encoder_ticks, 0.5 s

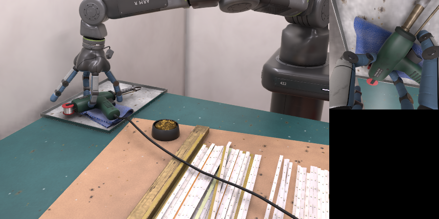R joints 20 74 -65 58 -114 -71 57, 475 -503 35, 11 -12 -99, 65 76 -2, 41, tips 0 -30 146, 90 0 145, -1 27 146, -99 0 141. Camera 1301 165 472, -81 -42 -41, -46 89 -1
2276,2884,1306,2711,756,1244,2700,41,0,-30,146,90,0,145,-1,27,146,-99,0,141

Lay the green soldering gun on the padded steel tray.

2277,2886,1306,2710,755,1244,2701,61,0,-43,146,99,0,140,0,41,146,-105,0,137
